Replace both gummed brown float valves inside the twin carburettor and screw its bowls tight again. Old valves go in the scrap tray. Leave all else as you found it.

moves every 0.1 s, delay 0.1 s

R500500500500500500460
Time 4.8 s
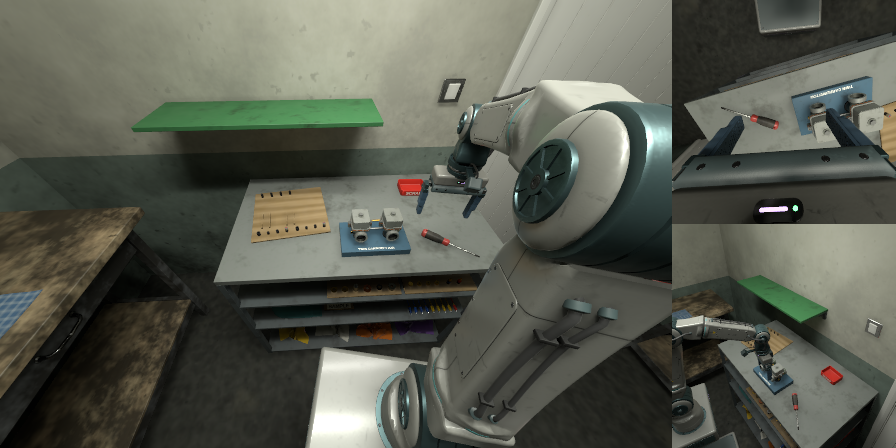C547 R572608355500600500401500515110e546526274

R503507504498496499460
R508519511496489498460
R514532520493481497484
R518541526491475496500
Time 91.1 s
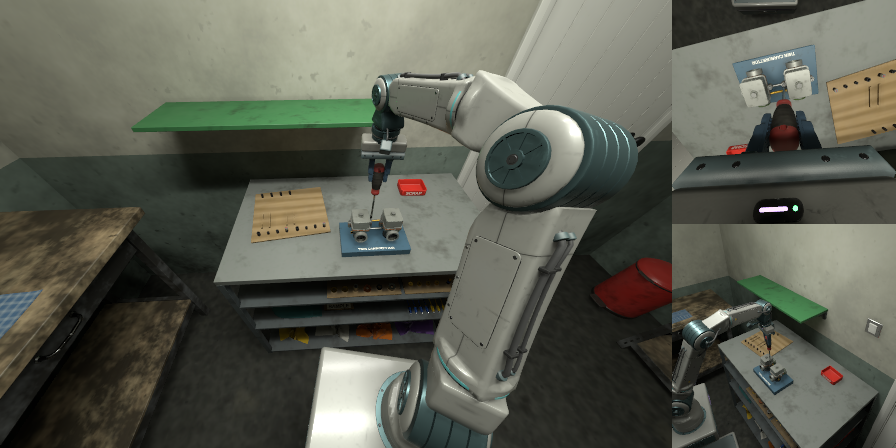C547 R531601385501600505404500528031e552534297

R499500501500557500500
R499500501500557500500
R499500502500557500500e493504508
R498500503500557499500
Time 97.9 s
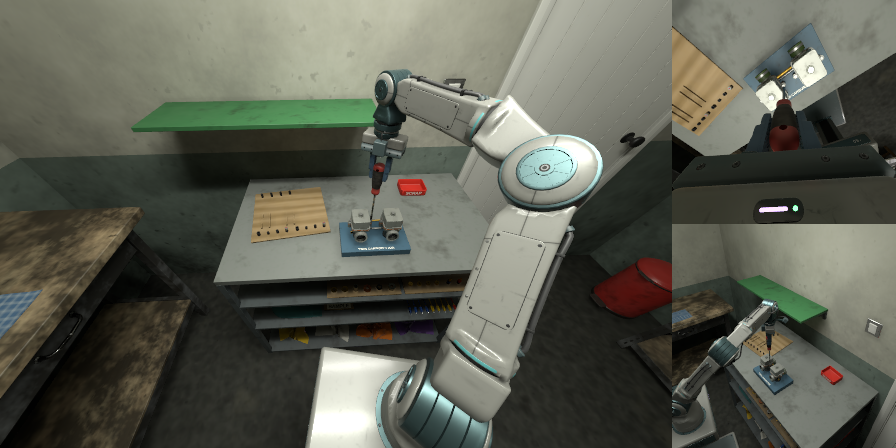C547 R532601386497600495576499435031e572547309

R502500498500557500500
R502499497500557500500
R499499497500556499500
R499499497500556499500
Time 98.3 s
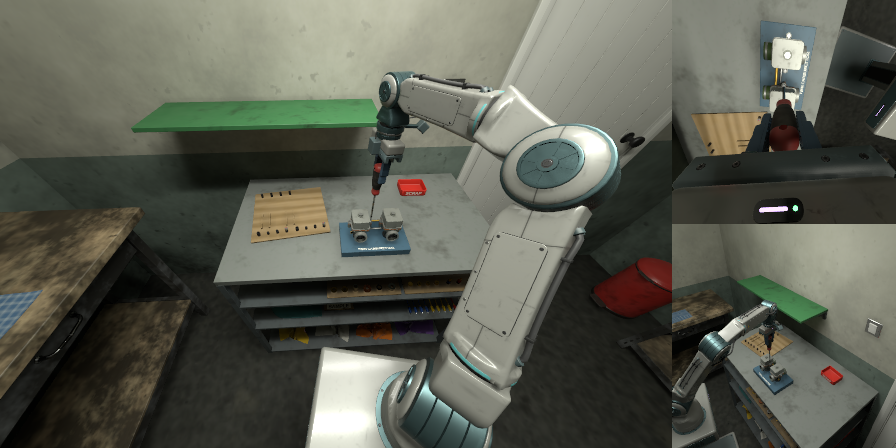C547 R533601386494600499513499401031e568542304

R500500498500557500500e486489487
R499500499500557500500
R499499498500557500500
R498499498500556500500
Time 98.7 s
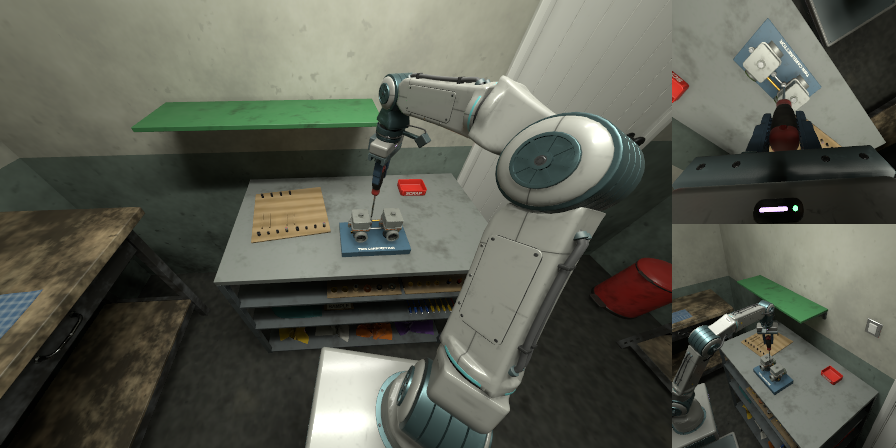C547 R532601385496600503427499431031e559536298

R498499498500556500500
R499500499500557500500
R498500500500557500500e488498499
R496499501500557499500
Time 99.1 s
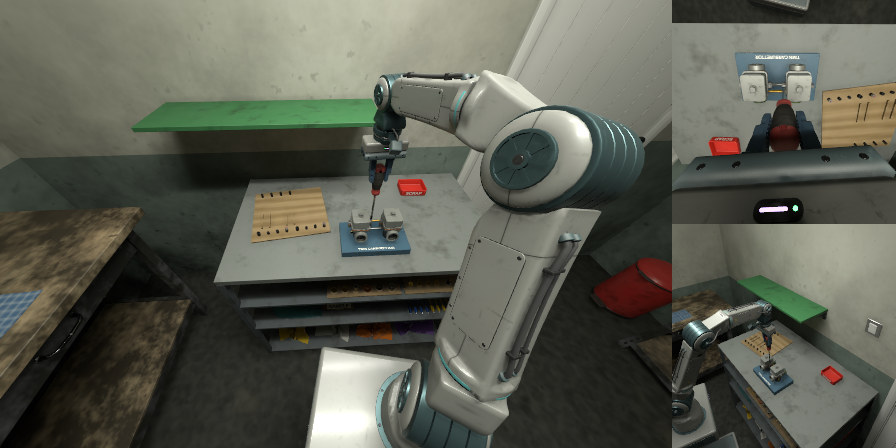C547 R532601384500600505400500497031e554534296

R497499501500557499500
R498500501500557500500
R499500500501557500500
R500500503500556500500
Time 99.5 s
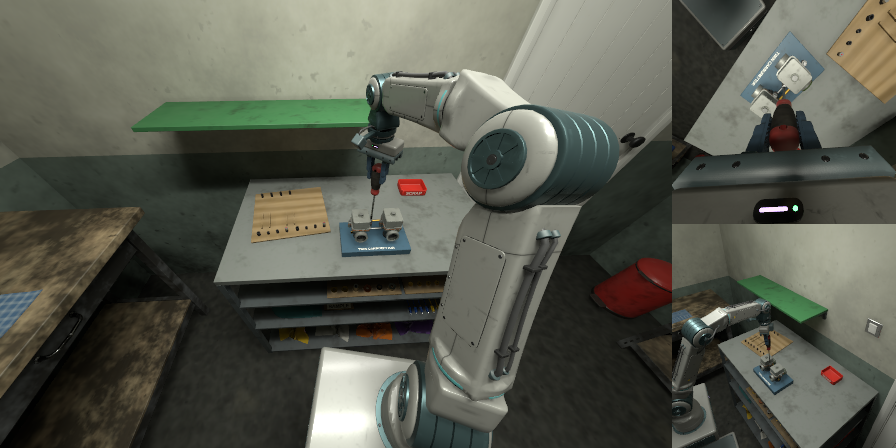C547 R531601384505600503431501573031e549534297

R499499503500556500500e495504508
R500500502500557500500
R502500501500557500500
R501499500501557500500
